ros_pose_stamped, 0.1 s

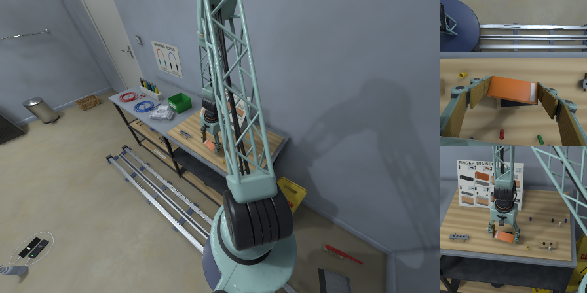R 500 -359 83, 7 5 -100, 99 -15 6, 114. Base. Camera 27 148 860, 40 -52 -75, -80 -60 0
pose: {position: {x: 0.4999, y: -0.3586, z: 0.0832}, orientation: {x: 0.759, y: 0.650, z: 0.044, w: 0.003}}
gripper: {position: 0.1135}
base: {forward: 0.0000, left: 0.0000, turn_left: 0.000}

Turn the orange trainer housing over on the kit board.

pose: {position: {x: 0.4991, y: -0.3543, z: 0.0812}, orientation: {x: 0.750, y: 0.651, z: 0.103, w: -0.046}}
gripper: {position: 0.0999}
base: {forward: 0.0001, left: 0.0000, turn_left: 0.000}
